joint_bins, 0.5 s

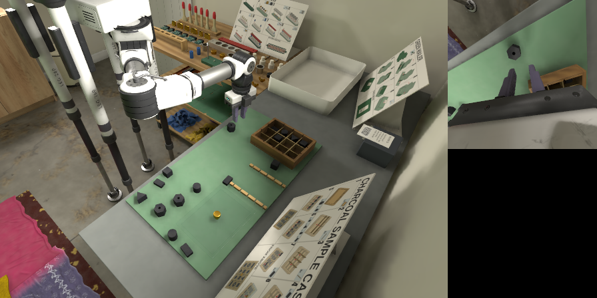R joints 45 97 -90 126 -84 86 -80, 612 120 889, 0 0 -100, 34 94 0, 28. Torso joints 611. Base. Camera 995 -563 1526, -38 58 -72, 82 56 2

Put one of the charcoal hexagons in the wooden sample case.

134 125 122 143 121 123 142 64 128 128 128 128
